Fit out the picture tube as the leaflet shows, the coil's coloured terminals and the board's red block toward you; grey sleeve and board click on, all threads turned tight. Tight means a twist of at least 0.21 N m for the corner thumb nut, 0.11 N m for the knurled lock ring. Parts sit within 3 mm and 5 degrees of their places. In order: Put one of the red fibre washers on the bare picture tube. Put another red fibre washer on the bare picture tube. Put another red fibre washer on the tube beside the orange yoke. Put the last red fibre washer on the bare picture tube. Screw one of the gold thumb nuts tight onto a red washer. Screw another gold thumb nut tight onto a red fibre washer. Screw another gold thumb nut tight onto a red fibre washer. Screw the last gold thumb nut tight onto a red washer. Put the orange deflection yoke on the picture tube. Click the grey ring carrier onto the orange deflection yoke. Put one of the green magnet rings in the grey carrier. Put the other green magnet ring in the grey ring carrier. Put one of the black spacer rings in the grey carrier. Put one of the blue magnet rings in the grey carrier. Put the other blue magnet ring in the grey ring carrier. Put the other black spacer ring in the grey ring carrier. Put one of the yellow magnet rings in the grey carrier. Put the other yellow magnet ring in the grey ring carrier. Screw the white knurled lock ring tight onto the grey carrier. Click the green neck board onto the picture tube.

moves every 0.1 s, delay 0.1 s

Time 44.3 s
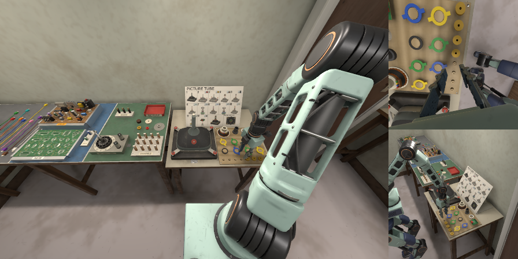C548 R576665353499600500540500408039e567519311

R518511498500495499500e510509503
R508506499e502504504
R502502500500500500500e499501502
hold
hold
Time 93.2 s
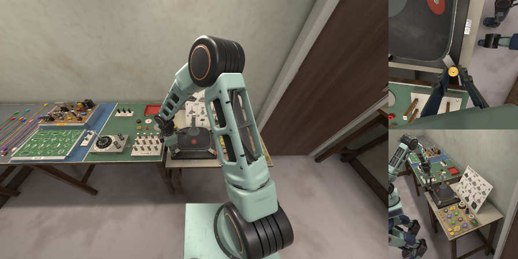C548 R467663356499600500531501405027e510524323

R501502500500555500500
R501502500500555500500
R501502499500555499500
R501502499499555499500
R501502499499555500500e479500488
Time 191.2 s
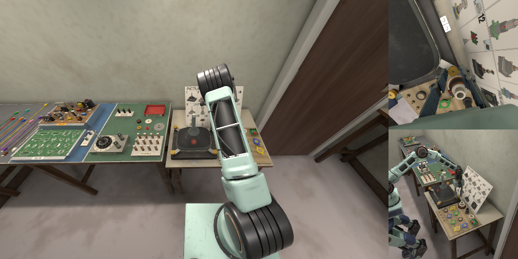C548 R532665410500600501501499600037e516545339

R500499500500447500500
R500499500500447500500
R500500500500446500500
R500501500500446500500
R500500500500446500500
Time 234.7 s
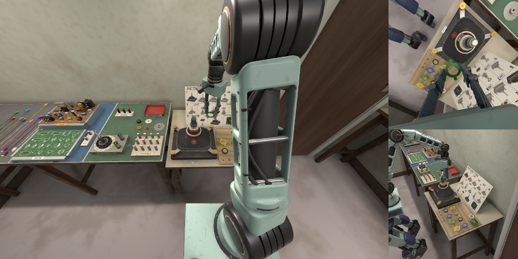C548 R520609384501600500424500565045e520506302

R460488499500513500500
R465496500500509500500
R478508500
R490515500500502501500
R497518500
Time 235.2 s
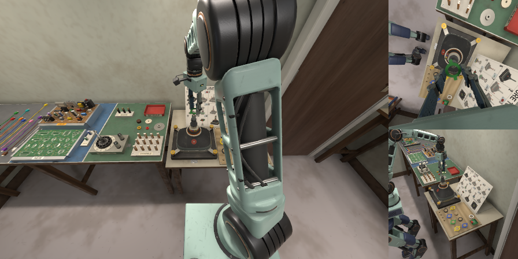C548 R501605383501600500441501581045e513507301

R499519500
R500519500
R500516500
R500510500
hold
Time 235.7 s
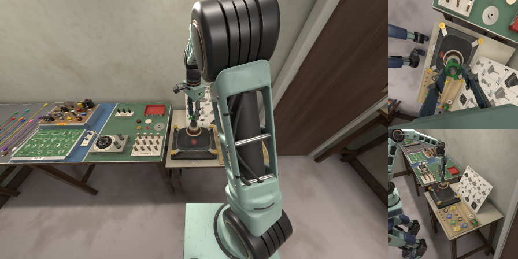C548 R500615383500600500442500581045e511509304

hold
hold
R500501500
R500503500500501500500
R500504499
R500505499
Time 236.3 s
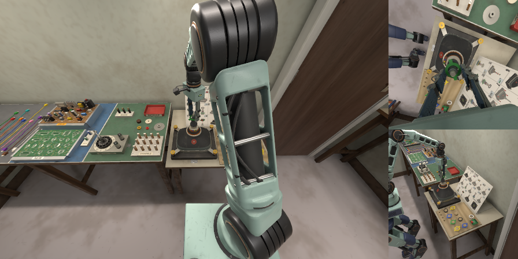C548 R500616383500600500442500582045e511509304

R500506500
R500508500
R500511500
R500513500
R500514500
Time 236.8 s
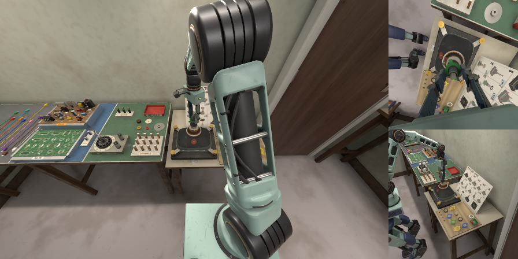C548 R500620383500600500442500582045e511510306

R500514500
R500510500
R500505500
hold
hold
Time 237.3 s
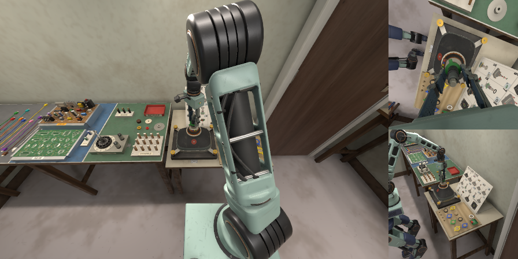C548 R500626383500600500443500582045e510512308

hold
R500500500500500500510
hold
hold
hold
hold
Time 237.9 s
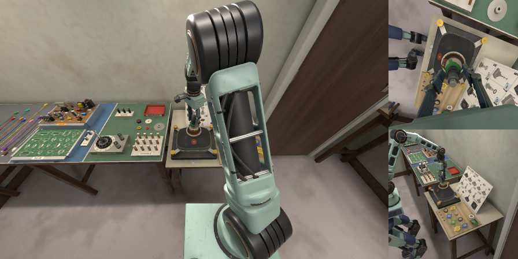C548 R500626383500600500442500582055e510512308

hold
R500491500
R500480500
R500468500500499500503
R501461500500498500500
R502460500500497500500
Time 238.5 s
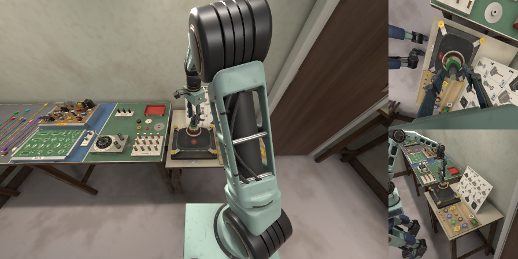C548 R500618383500600500442500581055e511510305

R506465499500495500500
R517479497499493500500
R529492495499491500500
R540506493500487500500
R546515492500483500500
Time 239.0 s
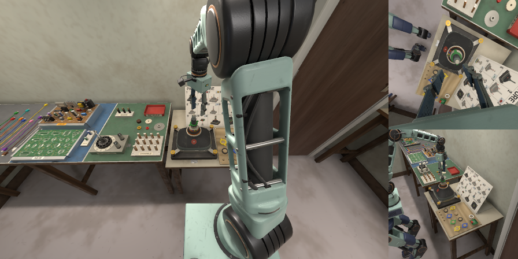C548 R507603382500600500433500574058e517505299

R547522492500481500500
R545525492500481499500
R544526492500481499500
R544528492500481500500
R543530492500481500500
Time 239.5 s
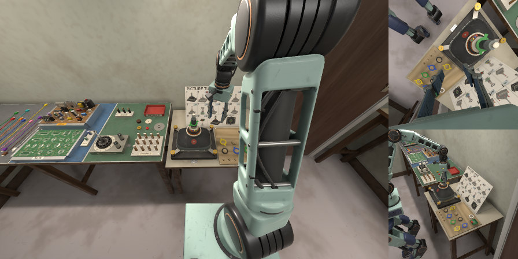C548 R532615377500600501412500547058e525504299

R542530492500482499500
R541531493500482499500
R541532493500481500500
R541532493500481500500
R539533493500481499500
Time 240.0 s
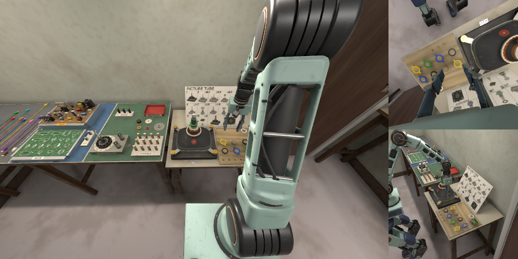C548 R555632373499600500401499514058e535508307

R538534493500481499500
R538535493501482500500
R539536493501483500500
R536536494500485500500
R532537494500488499500
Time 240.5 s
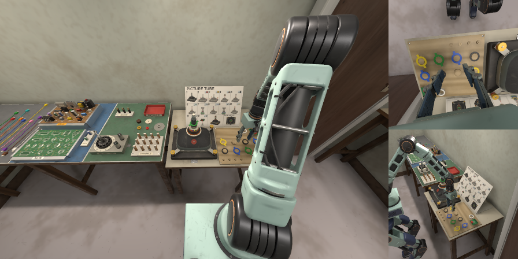C548 R577652369500600500402500479058e550516316

R529537494501492499500e523523515
R520531496501496500500
R512523498
R505512500
R501503500500500499500
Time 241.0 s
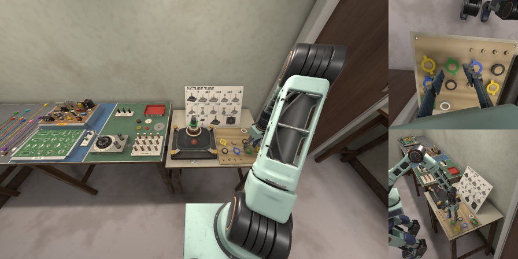C548 R590669366499600500406499466058e562528323

hold
hold
R500505500
R500510500
R500511500
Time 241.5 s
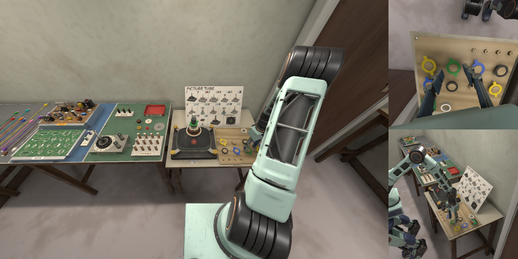C548 R590671366500600500406500466058e563529324

R500509500
R499507500
R499505500
R500503500
hold
